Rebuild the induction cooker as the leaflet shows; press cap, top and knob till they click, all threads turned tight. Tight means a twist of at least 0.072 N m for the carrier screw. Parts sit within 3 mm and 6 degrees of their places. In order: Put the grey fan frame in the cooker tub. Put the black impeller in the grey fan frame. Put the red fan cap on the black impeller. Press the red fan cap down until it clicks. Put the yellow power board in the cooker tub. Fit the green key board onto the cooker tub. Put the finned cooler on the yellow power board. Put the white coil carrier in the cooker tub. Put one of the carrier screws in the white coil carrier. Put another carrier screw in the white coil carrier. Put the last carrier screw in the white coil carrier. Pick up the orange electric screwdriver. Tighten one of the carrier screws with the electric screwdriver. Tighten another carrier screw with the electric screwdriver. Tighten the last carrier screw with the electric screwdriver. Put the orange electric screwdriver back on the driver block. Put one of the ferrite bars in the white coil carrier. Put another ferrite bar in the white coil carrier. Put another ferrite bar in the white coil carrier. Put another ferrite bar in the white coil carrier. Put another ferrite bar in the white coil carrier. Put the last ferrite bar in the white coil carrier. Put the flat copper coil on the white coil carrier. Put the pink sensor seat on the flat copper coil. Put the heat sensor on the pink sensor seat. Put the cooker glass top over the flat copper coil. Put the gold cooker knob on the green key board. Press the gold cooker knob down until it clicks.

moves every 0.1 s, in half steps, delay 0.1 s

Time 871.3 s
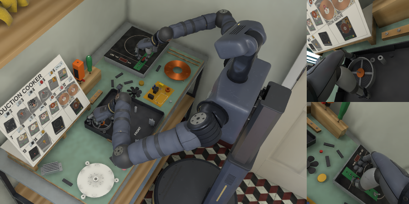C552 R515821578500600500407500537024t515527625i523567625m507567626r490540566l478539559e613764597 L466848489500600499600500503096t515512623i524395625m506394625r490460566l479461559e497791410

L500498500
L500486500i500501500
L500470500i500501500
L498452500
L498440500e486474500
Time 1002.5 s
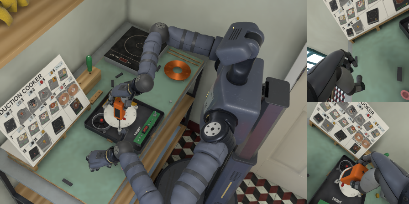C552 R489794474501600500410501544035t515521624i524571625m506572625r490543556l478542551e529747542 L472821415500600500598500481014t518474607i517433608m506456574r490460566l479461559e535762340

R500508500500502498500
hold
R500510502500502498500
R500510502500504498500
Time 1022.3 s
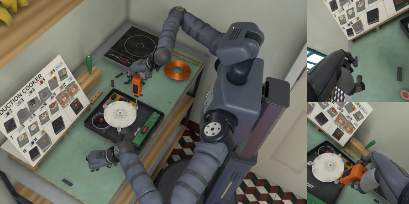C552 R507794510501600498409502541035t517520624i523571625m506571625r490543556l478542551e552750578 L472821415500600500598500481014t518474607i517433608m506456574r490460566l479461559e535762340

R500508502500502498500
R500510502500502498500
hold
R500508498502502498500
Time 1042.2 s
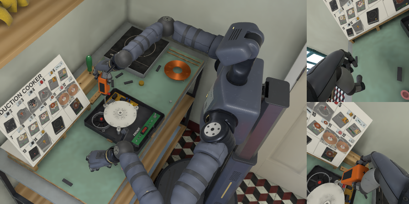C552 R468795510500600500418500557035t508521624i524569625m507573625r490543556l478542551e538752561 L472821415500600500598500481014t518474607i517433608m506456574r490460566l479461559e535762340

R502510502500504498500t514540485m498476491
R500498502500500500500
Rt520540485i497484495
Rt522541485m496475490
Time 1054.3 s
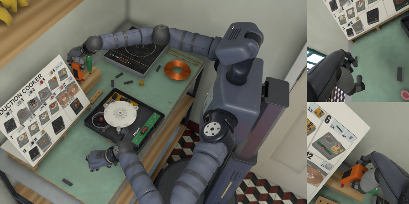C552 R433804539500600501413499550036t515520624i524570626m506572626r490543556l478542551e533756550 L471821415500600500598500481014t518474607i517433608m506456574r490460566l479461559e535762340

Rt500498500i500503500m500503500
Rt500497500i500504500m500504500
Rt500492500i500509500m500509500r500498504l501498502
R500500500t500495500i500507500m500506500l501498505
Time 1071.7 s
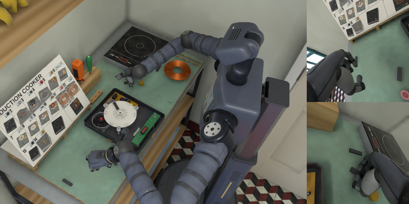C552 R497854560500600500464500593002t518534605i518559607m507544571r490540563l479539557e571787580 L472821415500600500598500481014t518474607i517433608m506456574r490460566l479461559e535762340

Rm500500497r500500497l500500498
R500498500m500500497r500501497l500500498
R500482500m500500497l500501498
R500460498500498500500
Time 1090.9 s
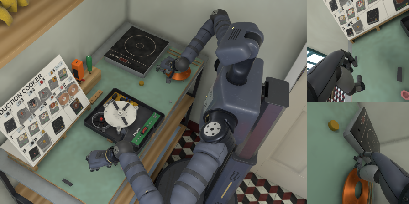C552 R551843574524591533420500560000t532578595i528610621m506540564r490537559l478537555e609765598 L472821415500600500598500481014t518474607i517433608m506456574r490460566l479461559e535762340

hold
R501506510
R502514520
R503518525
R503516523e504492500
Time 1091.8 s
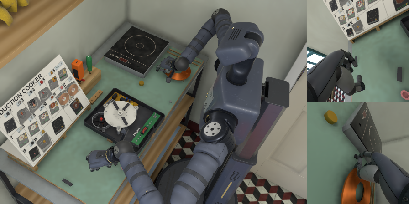C552 R552848579524591533420500560000t532578595i528610621m506540564r490537559l478537555e610764599 L472821415500600500598500481014t518474607i517433608m506456574r490460566l479461559e535762340

R502512502
R502508502i502498501
Ri502497501
Ri503497501
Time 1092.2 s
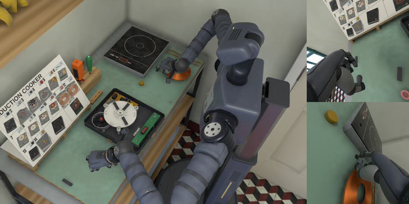C552 R551849579523592533420498560000t532578595i527612620m506540564r490537559l478537555e610764598 L472821415500600500598500481014t518474607i517433608m506456574r490460566l479461559e535762340

hold
Ri503497502
hold
R503508494i503496502
R501508490i503497501
R500508486i503498501
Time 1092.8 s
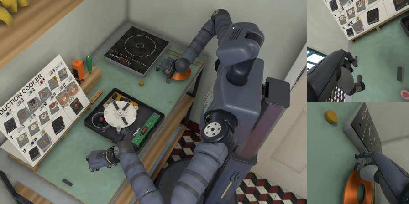C552 R551849579522592534420497560000t532578595i528611621m506540564r490537559l478537555e610764598 L472821415500600500598500481014t518474607i517433608m506456574r490460566l479461559e535762340

R498508482i504497501
R498506480i505496501
R498506482i506495501
Ri506494502
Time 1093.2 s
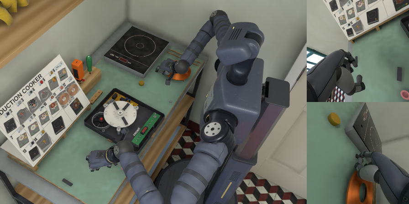C552 R551849577522591534420497560000t532578595i527614620m506540564r490537559l478537555e608766598 L472821415500600500598500481014t518474607i517433608m506456574r490460566l479461559e535762340

Ri505492502
Ri505491503
hold
Ri504491503
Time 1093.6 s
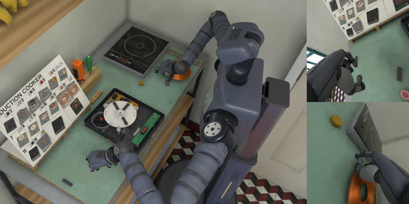C552 R551849576522591534420497560000t532578595i529613620m506540564r490537559l478537555e607767598 L472821415500600500598500481014t518474607i517433608m506456574r490460566l479461559e535762340

Ri504491503
R503508494i504491503
R500508482i504490503
R498508468
R497506457
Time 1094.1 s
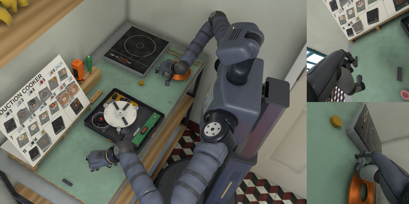C552 R551849575522591534420497561000t532578595i529611621m506540564r490537559l478537555e606767598 L472821415500600500598500481014t518474607i517433608m506456574r490460566l479461559e535762340

R495508455
R495508455i504491503
R497508455e463520490
R497508455
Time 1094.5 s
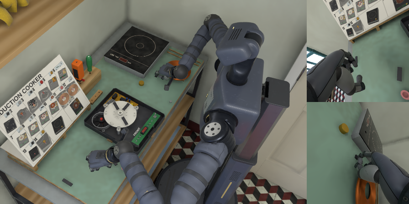C552 R549849567522592534421497561000t532578595i529609621m506540564r490537559l478537555e601772596 L472821415500600500598500481014t518474607i517433608m506456574r490460566l479461559e535762340

R495508455
R495508455
R495508455
R497508457i505493502
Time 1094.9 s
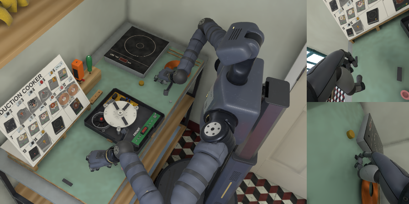C552 R548849559522591534421497561000t532578595i528609622m506540564r490537559l478537555e594777594 L472821415500600500598500481014t518474607i517433608m506456574r490460566l479461559e535762340

R498506464
R499496476
R500484486
R501474492i503495501
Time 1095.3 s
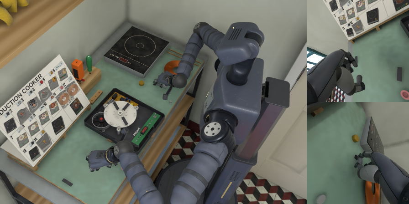C552 R547849552522592533420497561000t532578595i530608622m506540564r490537559l478537555e589781591 L472821415500600500598500481014t518474607i517433608m506456574r490460566l479461559e535762340

R501468492i500499500
R499466488i497506498
R498470484i496507498e480494498
R497482490
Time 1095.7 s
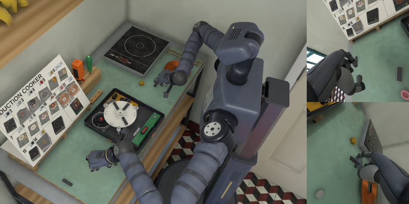C552 R547843551524592533420499560000t532578595i532603623m506540564r490537559l478537555e588779591 L472821415500600500598500481014t518474607i517433608m506456574r490460566l479461559e535762340

R498494496
hold
hold
hold
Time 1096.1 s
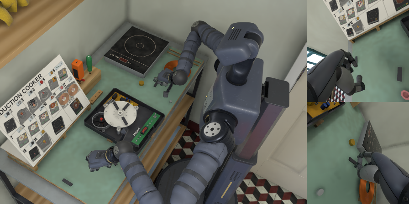C552 R547840549524591533420500560000t532578595i529609621m506540564r490537559l478537555e586779591 L472821415500600500598500481014t518474607i517433608m506456574r490460566l479461559e535762340

Rt500493508i498500501m500500501
Rt497473523i493499502m500501503r500501501
Rt490439531i490497502m501502507r500500502l501500501
Rt487425520i491496501m501501506r500501504l501500502
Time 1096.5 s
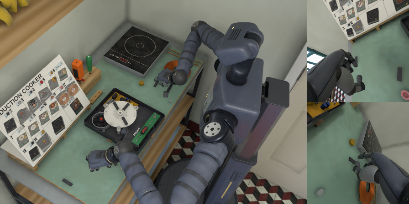C552 R547840549524591533420500560000t531562611i524610623m506541566r490538560l478537555e586779591 L472821415500600500598500481014t518474607i517433608m506456574r490460566l479461559e535762340

Rt486441505i493497501m500503507l501501504
Rt491466496
Rr500501502l500501502
hold
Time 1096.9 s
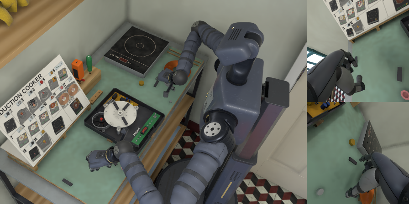C552 R547840549524591533420500560068t516492624i515606623m506544574r490539563l479538559e586779591 L472821415500600500598500481014t518474607i517433608m506456574r490460566l479461559e535762340

Rt500498499
Rt500499500r500501501
Rr500501501
Rr500501501
R498500504498498502500t500512502i500488502r500500501
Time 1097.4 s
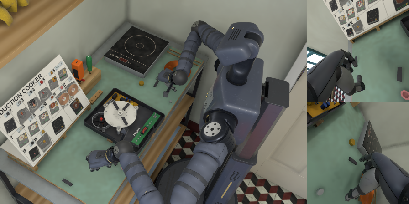C552 R547840549524591533420500560072t515488623i515606624m506544574r490540565l478539559e586779591 L472821415500600500598500481014t518474607i517433608m506456574r490460566l479461559e535762340

R493500509494496503500i500482499r500500501
R488498519487492509500t500512500i500485496
R481496526479488512500t500509496i500488486
R476496531474484515500t500509490i501488485
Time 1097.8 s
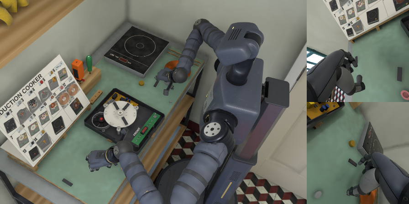C552 R545840550520594529418500557050t515500625i515588623m506544574r490540566l478539559e590776593 L472821415500600500598500481014t518474607i517433608m506456574r490460566l479461559e535762340

R474496535472484517500t500512483i501489489
R476498535472484517500t500510486i501490496
R478504532474486515500t501511491i501490499
R481512524480488514500t501510497i501489500
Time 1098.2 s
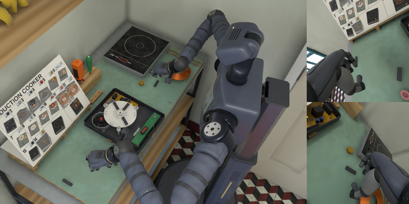C552 R539840557508599512412501547028t516515609i516573608m506544574r490540566l478539559e607764598 L472821415500600500598500481014t518474607i517433608m506456574r490460566l479461559e535762340

R486518516487492509500t502512499i501495500
R493522509493496505500i501496500
R498522504496498504500t500506500
R500522502t499498500i500498499
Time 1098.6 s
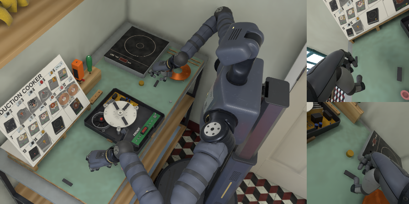C552 R536843560501600502409500542012t517527606i518565608m506544574r490540566l478539559e613761599 L472821415500600500598500481014t518474607i517433608m506456574r490460566l479461559e535762340

R500522502t499497499i500496498m500500499r500500498l501501499
R500524502t501502500i500499500m500500501r500501500l501500500
R500524500t500501500i500499500m501500500r500501500
R500518500i499501501m500500501r500500501l500500501
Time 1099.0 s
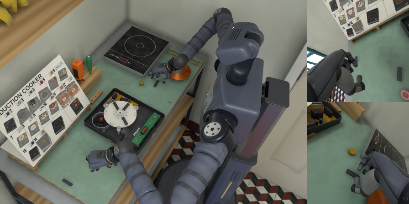C552 R536848560500600500409500541009t517528606i518561607m506544574r490540565l479539559e612763599 L472821415500600500598500481014t518474607i517433608m506456574r490460566l479461559e535762340

Rt500500499i500499500
R500502500t501503499i501497499m500500499r500500499l500500499
Rt500500501i500500499m500501500r500499500l501500500
Rt500501501i500502500m500500501r500500501l500500501
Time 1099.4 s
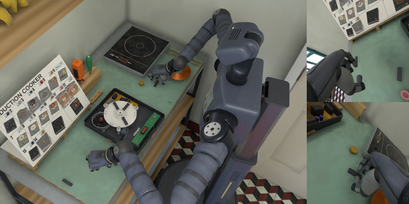C552 R536851560500600500409500541007t517530605i518561608m506543574r490540566l479539559e611764598 L472821415500600500598500481014t518474607i517433608m506456574r490460566l479461559e535762340

R500502500m500500501r500500501l500500501
R500510500t500501500
R500518502
R500518502498500500500
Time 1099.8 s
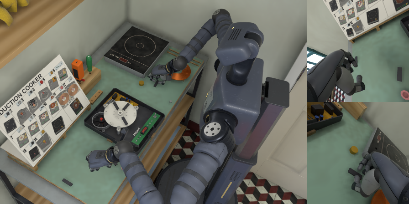C552 R536851560500600500409500541007t517531607i518563607m506544575r490540567l479539560e611764598 L472821415500600500598500481014t518474607i517433608m506456574r490460566l479461559e535762340

R498514500
R500508500
hold
Ri499500501
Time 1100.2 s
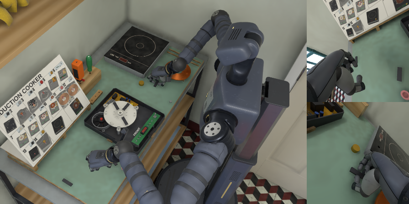C552 R536854561500600499409500541007t517531606i518563607m506544575r490540567l479539560e610765598 L472821415500600500598500481014t518474607i517433608m506456574r490460566l479461559e535762340

Rt500505500i500496501
hold
Ri501495500
Rt500498500i500499500
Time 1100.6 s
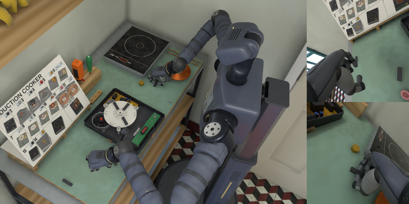C552 R535854561500600500409500541002t517535607i518561608m506544575r490540567l479539560e610765598 L472821415500600500598500481014t518474607i517433608m506456574r490460566l479461559e535762340

Rt500500498i500497498m500500499r500500499l500500499
Rt501503497i501495497m500500497r500500497l501500497
Rt501505497
Rm500500497r500500497l501500497
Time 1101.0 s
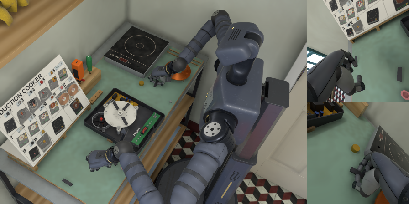C552 R536854561500600500409500541002t518534605i518560607m506544573r490540565l479539559e610765598 L472821415500600500598500481014t518474607i517433608m506456574r490460566l479461559e535762340

Rt500505498i500495498m500500497r500500497l501500497
Rm500500497r500500497
Rm500500497r500500497l500500498
R500492500i501494498m500500497r500500497l500500498
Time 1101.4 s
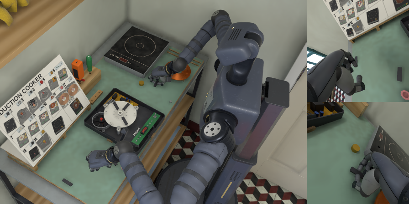C552 R536854561500600500409500541002t518534605i518560607m506544569r490540561l480539555e610765598 L472821415500600500598500481014t518474607i517433608m506456574r490460566l479461559e535762340

R498472498
R495450495m500500497r500501498l500501498
R488432484
R477428469502502500500e478488501
